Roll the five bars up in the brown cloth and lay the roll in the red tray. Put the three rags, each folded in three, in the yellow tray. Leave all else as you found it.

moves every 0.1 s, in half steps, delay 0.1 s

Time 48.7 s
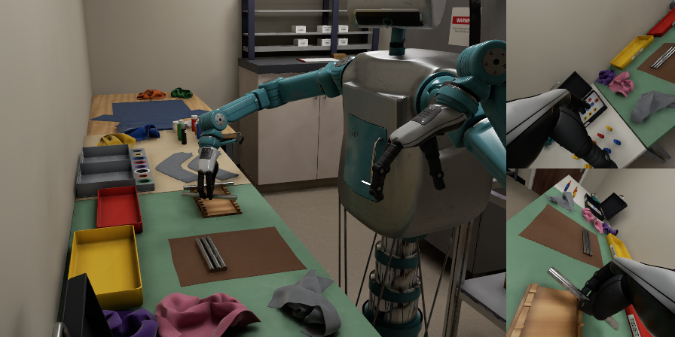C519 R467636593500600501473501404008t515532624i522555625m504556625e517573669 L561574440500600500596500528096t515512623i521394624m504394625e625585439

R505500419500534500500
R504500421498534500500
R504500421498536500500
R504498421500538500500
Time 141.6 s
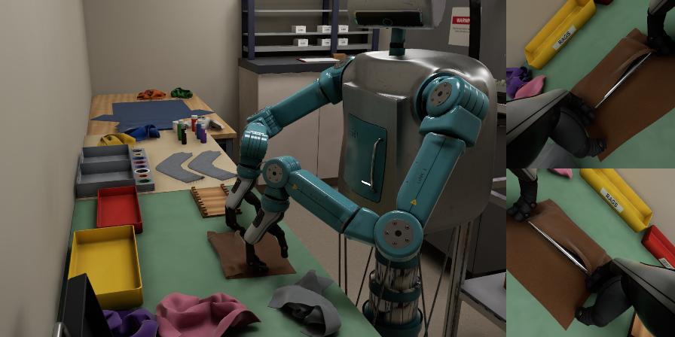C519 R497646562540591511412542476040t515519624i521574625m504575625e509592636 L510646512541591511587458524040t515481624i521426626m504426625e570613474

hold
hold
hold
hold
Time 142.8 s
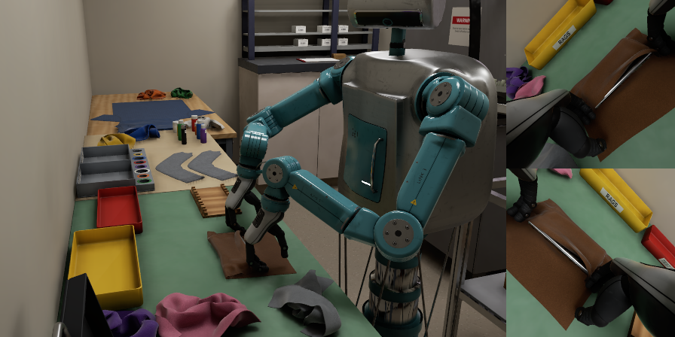C519 R497646562540591511412542476040t515519624i521574625m504575625e509592636 L510646512541591511587458524040t515481624i521426626m504426625e570613474

R500482500t500486500i500514500m500514500 L498482500t500513500i500487500m500487500
R498474499t500483500i500517500m500517500 L496474501t500517500i500483500m500484500
R493472498497500503500t500482500i500517500m500517500 L492472500501500504500t500518500i500483500m500482500
R490476494495498505500t501487500i500514500m500514500 L488474501502500508500t500516500i500485500m500484500
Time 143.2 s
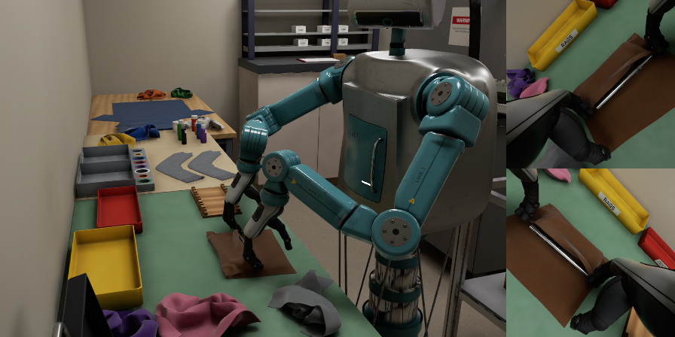C519 R497641562540591511412541476073t515503624i521591625m504591625e508591636 L510641512540591511588458524070t515496625i521410626m504410626e569613474

R483484490494498508500t500491500 L482482500502500510500
R478490487490500509500 L475492500503500514500
R474496486488500511500t500498500 L471498501504500516500
R474500486489500513500 L471500501504500516500
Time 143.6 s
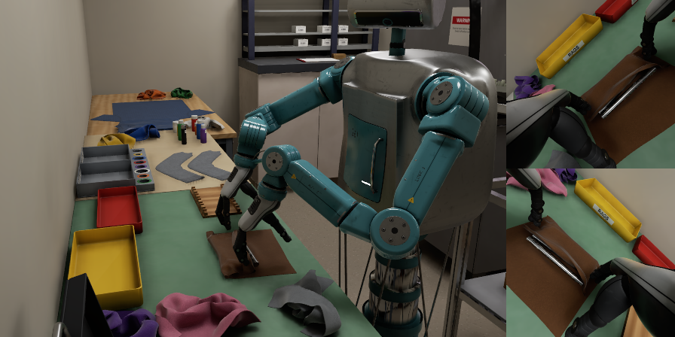C519 R493638559534594505410535473096t515491624i521602625m504602625e507590637 L505638512532594513591465523096t515509624i521398625m504398626e568612474

R474500486489502513500e499498506 L471500501504500518500
R473500484486502512500 L471500501504498518500
R473500484486500512500 L471500501504498518500
R473500484488500511500 L471500501504500518500
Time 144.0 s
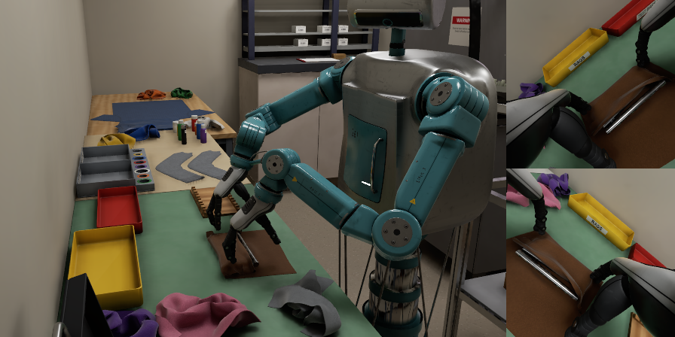C519 R487638556526597496407524471096t515491624i521602625m504602625e507590638 L498638513520596516594476523096t515509624i521398625m504397626e569612473

R474500486489502513500 L471500499504500518500
R475500483487502513500 L471500499504498516500
R475502483486502512500 L471500501504498516500
R474502486488502511500 L470500503506498517500
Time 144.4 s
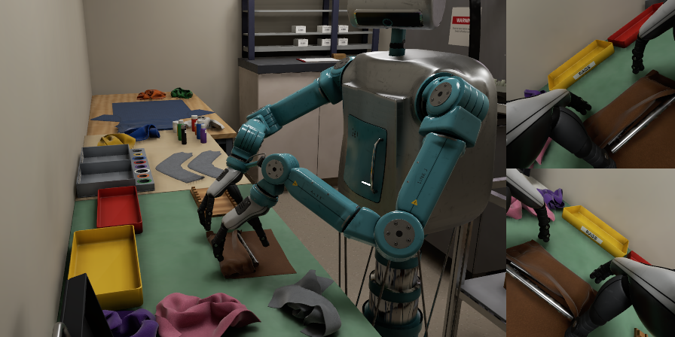C519 R481638552517598487405512470096t515491624i521602625m504602625e508591638 L491638513509598519596487523096t515509624i521398625m504397626e570613473

R474500486488502511500 L469502501506498517500
R473500484486502512500 L471502501504498518500
R473500484487502513500 L471500501504496518500
R473500484489504513500 L471500501504496518500
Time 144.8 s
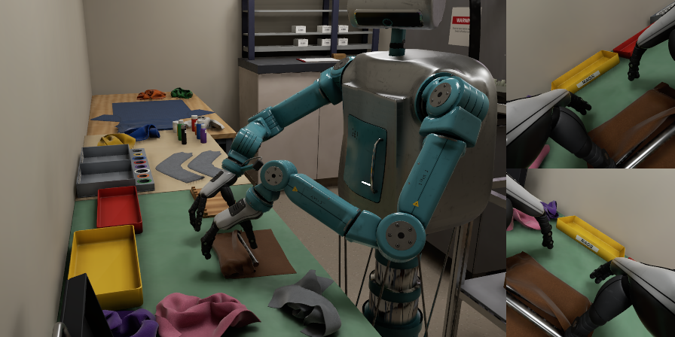C519 R475639548509597478404502471096t515491624i521602625m504602625e510593638 L484638513496597523597498524096t515509624i521398625m504397626e571614474

R475500483488504511500 L471502501504496516500e502500501
R476502485488502511500 L473502500504498516500
R484502494492502508500 L482500500502498510500
hold
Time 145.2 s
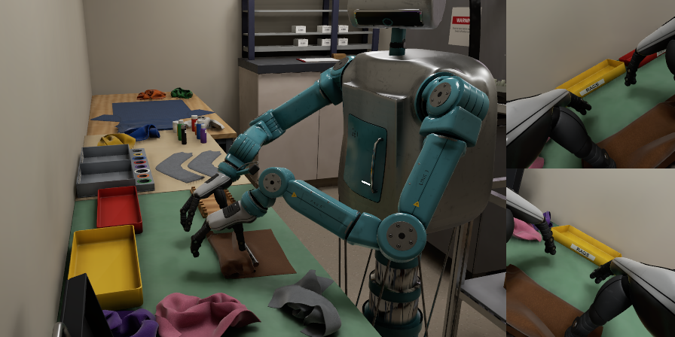C519 R469639545500596470404492473096t515491624i521602625m504602625e511595637 L478639513485596525596508526096t515509624i521398625m504397626e572615475

R500500500
hold
R502502500
R507506502 L500506500
R514512505 L500512500
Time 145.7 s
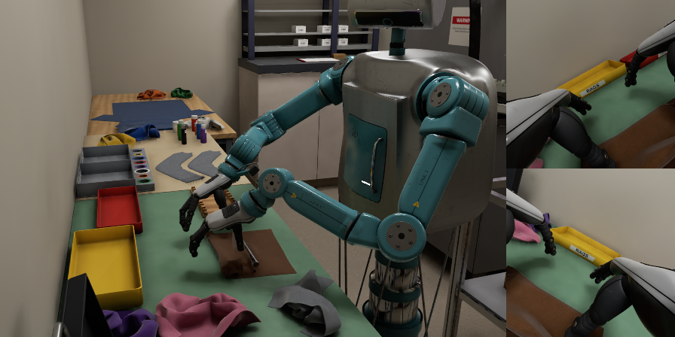C519 R469639545499595469404491473096t515491624i521602625m504602625e511596637 L478639513484595526596509527096t515509624i521398625m504397626e572615475

R514514505 L500516500
R511514504 L500514500
R506514501 L500514500
R502514500e500500500 L502514500
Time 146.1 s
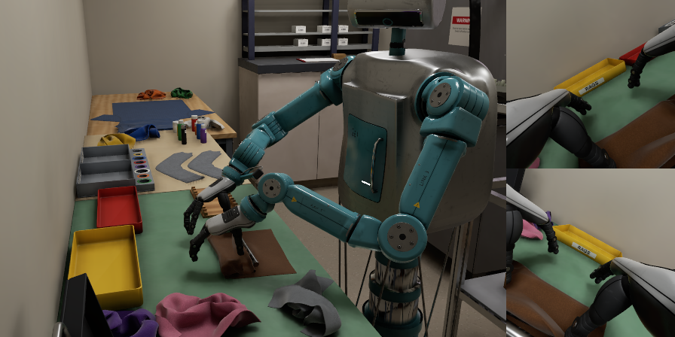C519 R472642545499595469404491473096t515491624i521602625m504602625e513597639 L478642513484595526596509527096t515509624i521398625m504397626e573615476

R502510501 L504510501
R505506503 L509506502500500502500
R509502502 L514502505
R511500502 L515500505
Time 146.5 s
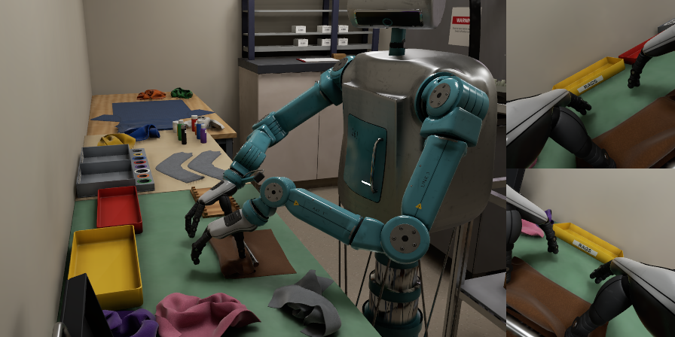C519 R473644546499595469404491473096t515491624i521602625m504602625e513598639 L479644514484595526596509527096t515509624i521398625m504397626e574616476

R509500502 L515500505
R509500502500500502500 L515500503
R511498502 L515498505
R511498504 L515500505
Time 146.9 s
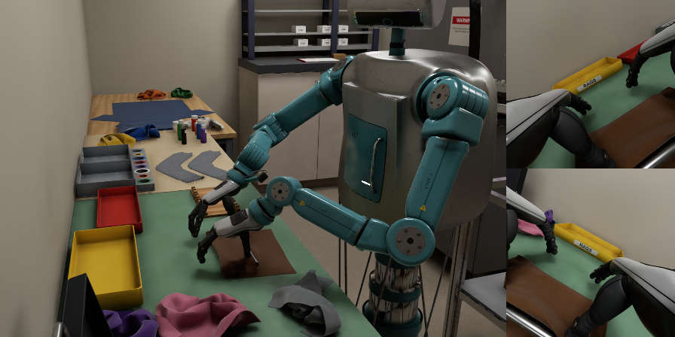C519 R475643546499595470404490473096t515491624i521602625m504602625e514598640 L482643515483595526596510527096t515509624i521398625m504397626e577617475

R509500504 L515500505500500502500
R509500502499500502500 L515500505499500502500
R511502504 L515500505499500502500
R514504505499500504500 L514504505499500504500
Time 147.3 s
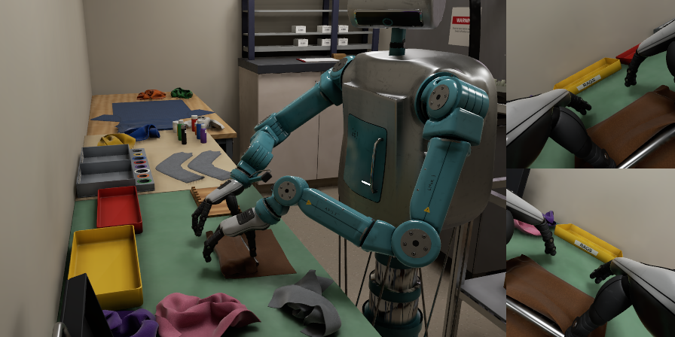C519 R477643547497595469404489473096t515491624i521602625m504602625e515599641 L486643516482595525596511527096t515509624i521398625m504397626e580618475

R513504503499500504500 L511504504499500506500
R513506503499500504500 L513506503499500504500
R513508503499500504500 L513508503499500504500
R511508504498500507500 L511508504497500505500
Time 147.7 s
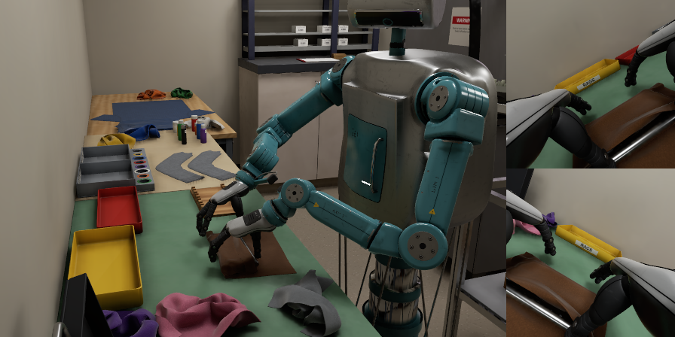C519 R479644548494595468405486474096t515491624i521602625m504602625e517601642 L488644516479595525595514527096t515509624i521398625m504397626e584620475

R511508504 L511508504499500504500
R513506503 L511506504
R513504501 L511504504
R511502504 L511502504
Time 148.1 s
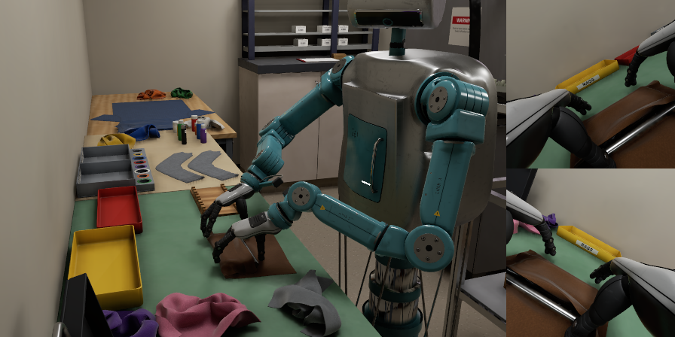C519 R482646548492594467405483474096t515491624i521602625m504602625e519602644 L491646517476594524595517527096t515509624i521398625m504397626e587621475

R507502502
hold
R500500500 L502500500
hold
hold
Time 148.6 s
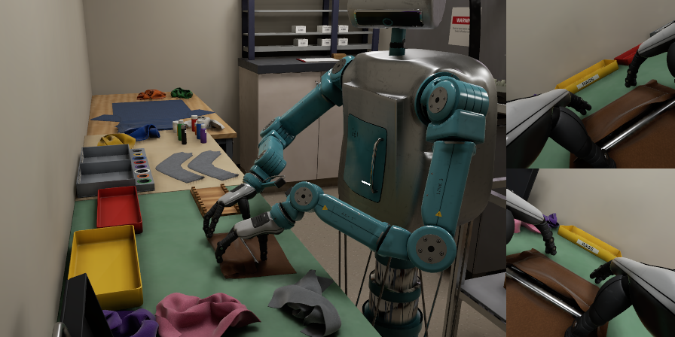C519 R483646548492594467405483474096t515491624i521602625m504602625e520603644 L492646517476594524595517527096t515509624i521398625m504397626e588621475

R499498502 L500498498
R498496507t500501500i500499500 L501498494t500499500i500501500m500501499
R497494513500500502500m500499500 L505494486498500500500
R499492521502500501500t500503500i500497500m500497500 L508490482t500497500i500502500m500502500
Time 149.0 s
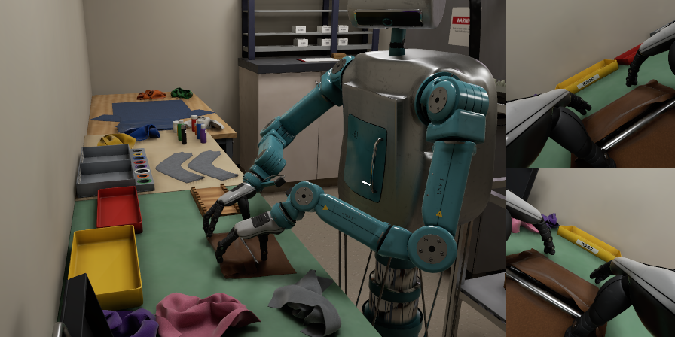C519 R483646549492594467405483474095t515492624i521602625m504602625e520603645 L492646517476594524595517527095t515508624i521398625m504398625e589621475

R505492521506500501500t500505500i500495500m500495500e495486515 L512492483495500497500i500502500
R509496520508500500500t500506500i500495500m500493500e495488512 L515496486493498496500t500494501i500503500m500503500
R515500519510502500500t500505500i500495500m500495500 L518500489491498496500t500497500i500501500
R517502519511502502500t500507500i500493500m500493500 L519502491488498495500t500493500i500506500m500507500
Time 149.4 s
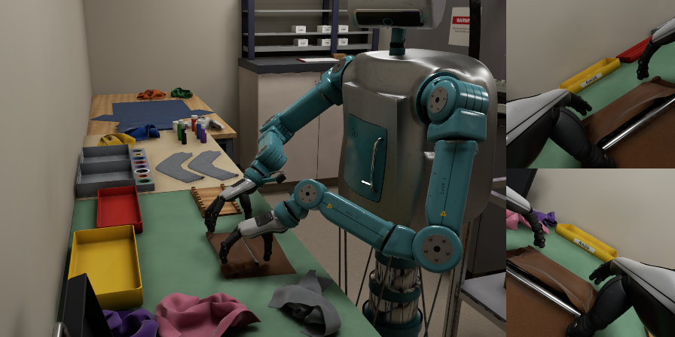C519 R484644554491595471405483473085t515497624i521596625m504597625e519600648 L495644513478595521595517527089t515505624i521401626m504400625e590620472

R516502517513502501500i500490500m500490500 L519502491488498495500t500489500i500511500m500512501
R516504517513502501500t500507500i500493500m500493500 L519502493490498494500t500489500i500511500m500513500
R516502517513502501500t500511500i500491500m500491500 L519504491490498494500t500489500i500510500m500512500
R516502517510502500500t500510500i500495500m500495500 L517502494490498494500t500499500i500500499m500500499
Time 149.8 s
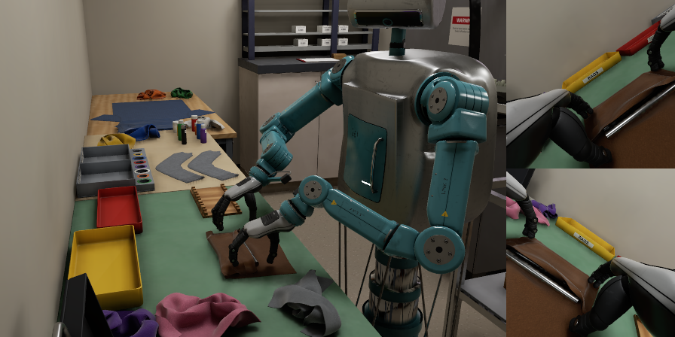C519 R487645558490597479405485473068t515504624i521587625m504587625e520601648 L499645511481597513595515527067t515494625i521412626m504412626e591620472

R511500510t500504500i500495500m500495500 L512500497493500498500t500495500i500503500m500501500
R503502503504500499500t500503500i500497500m500496500 L504500499t500498500i500503500m500505500
Rt500502500i500497500m500498500 Lt500497500i500506500m500505500
Rt500501500i500499500m500498500 Lt500501500i500501500m500501500
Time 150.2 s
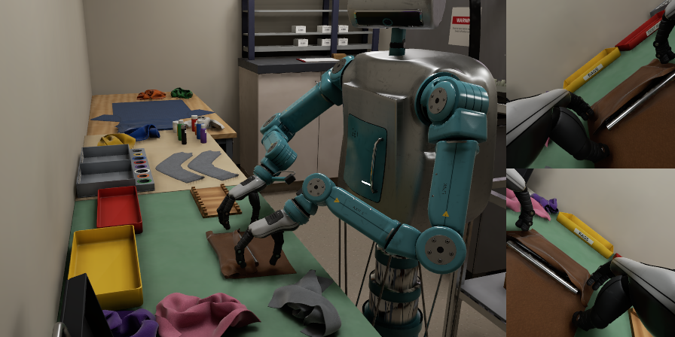C519 R489645560490598484405486473054t515512624i521581625m504581625e520601648 L501645510483598508595514526057t515488625i521416625m504416625e592620472

Rt500502500i500498500m500498500 Lt500495500i500503500m500501500
Ri500499500 Lt500499500m500502500
Rt500504500i500497500 L498500500500500498500t500499500i500502500m500501500
Rt500502500m500497500 Lt500495500i500505500m500503500
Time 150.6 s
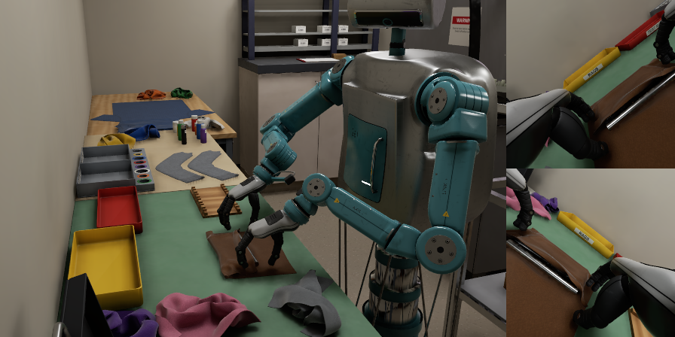C519 R489645560490598485405486473049t515515624i521578625m504579625e520601648 L501645510483598508595514526050t515486625i521420625m504420625e592620472

R498500500501500498500t500502500m500498500 L496500499499500496500t500496500i500503500m500504500
R498500500503500495500t500506499i500496499m500497499 L493500498499500494500m500502500
R496500501504500493500t500504500i500496500m500496500 L491500496500500492500i500502500m500502500
R496500501504500493500t500502500i500498500m500498500 L493502496500500492500t500496500i500505500m500505500
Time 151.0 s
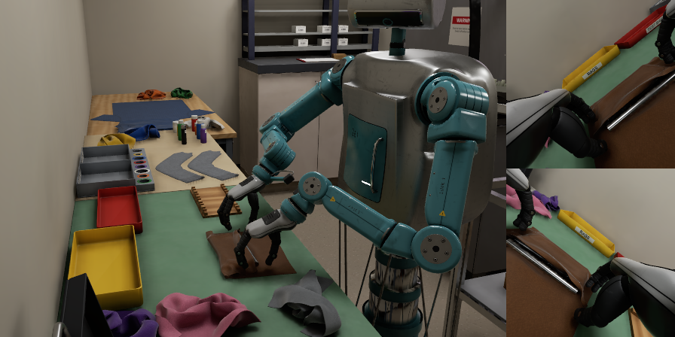C519 R489645560492599486404489473041t515519624i521575625m504576625e519600648 L500645510487599508596511526044t515482625i521424625m504423625e589620472

R498502500505500495500t500505500i500496500m500497500 L491502498499500494500t500495500i500505500
R498504500505500495500t500503500m500496500 L493504498499498494500t500495500i500505500m500505500
R498506500t500501500i500499500m500499500 L496506499t500498500i500501500m500501500
R498510500501502498500t500503500i500498500m500499500 L498508499500500498500t500494499i500504500m500502500e493496496
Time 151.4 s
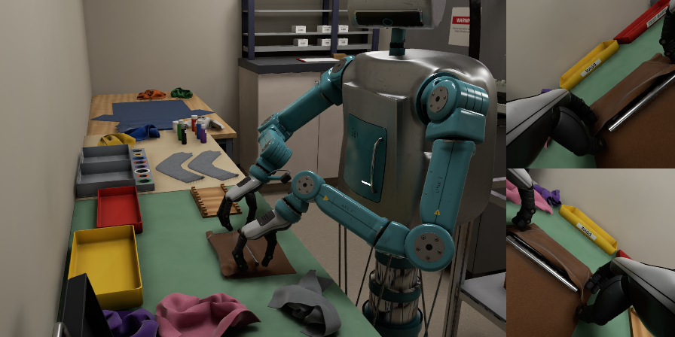C519 R489646561497599490404494473033t515523624i521571625m504571625e518600646 L499646509492599507596506527034t515478625i521429625m504428625e586619473

R500514500t500501500i500499500m500498500 L500512500t500499500i500501500m500501500
R500514500t500503500m500498500 L500514498t500494499i500505499m500502500
Rt500507498i500496499m500496499 Lt500501500i500499500
Rt500501500i500499500m500499500 Li500499500
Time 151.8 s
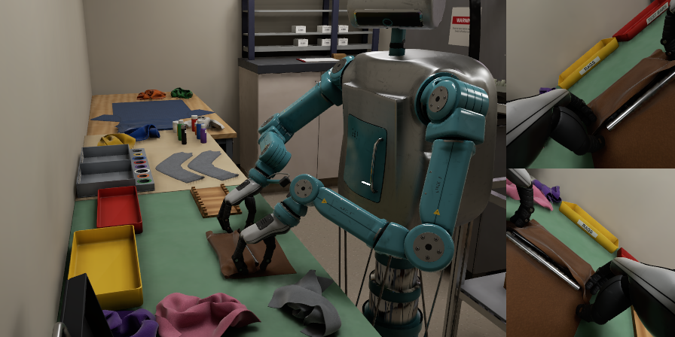C519 R489648561497599490404495474030t516525624i521570625m504570625e518601646 L499648509492599507596506527027t515474624i521433625m504430625e586619472

Rt500504500i500497500m500499500
Rt499496501i500502501m500501501
hold
Rt500498500i500501500 Lt500498500i500502500m500502500
R501502496t500504499i500497499m500498499 L500502502t500496500m500501500
